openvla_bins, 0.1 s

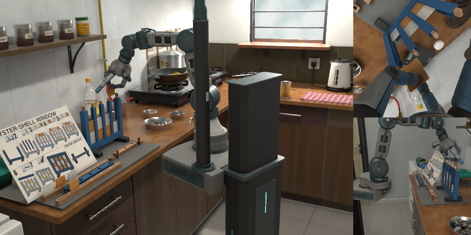R -312 -145 1944, -40 77 50, -77 -58 26, 0, tips 0 5 148, 126 0 136, 0 20 157, -127 0 135. Base. Camera 1548, -4 -95 -30

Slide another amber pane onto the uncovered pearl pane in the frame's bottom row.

128 129 129 128 128 128 0 128 128 128 128 128 128 128 128 128 128 128 128 128 128 128
